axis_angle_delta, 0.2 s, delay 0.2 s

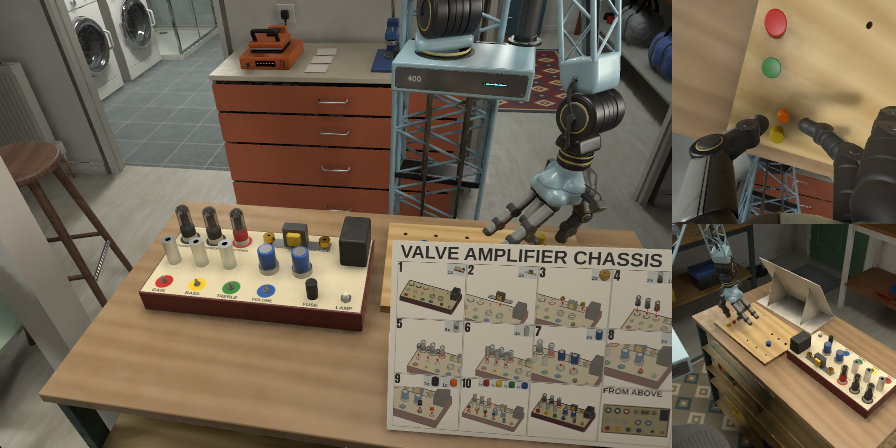R 500 308 67, 2 -3 -100, 49 -87 3, 40, tips 0 -33 176, 30 122 159, 0 30 178, -30 122 159. Base. Camera 1363 160 708, -74 -29 -61, -33 94 -5

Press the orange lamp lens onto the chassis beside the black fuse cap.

position: 0.0 0.0 -1.8; rotation: -0.44 -0.90 -0.01 0.5; gripper: 4.0; thumb: 0.0 0.1 0.0; index: 0.0 0.4 -0.3; middle: 0.0 0.0 0.0; ring: 0.0 0.3 -0.3
base: 0.0 0.0 0.0
